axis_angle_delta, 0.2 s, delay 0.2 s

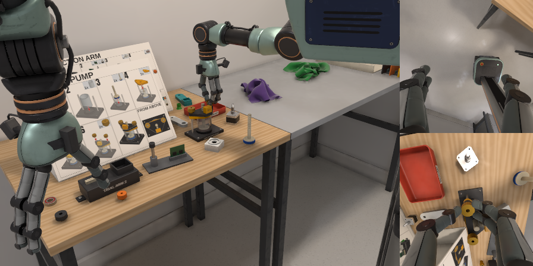R 537 -446 119, -1 0 -100, -86 51 0, 18, tips 0 -17 146, 12 17 147, -12 19 147. L 376 356 265, 0 0 -100, 0 -100 0, 126, tips 0 75 145, 12 -74 147, -12 -74 147. Base. Camera 4 639 586, 42 -79 -45, -89 -45 -5

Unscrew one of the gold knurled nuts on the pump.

right position: 0.0 0.0 0.3; rotation: 0.00 -0.01 -1.00 35.4; gripper: 2.2; thumb: 0.0 -0.2 -0.1; index: 0.0 0.2 -0.1; middle: 0.0 0.2 -0.1
left position: 0.0 0.0 0.0
base: 0.0 0.0 0.0
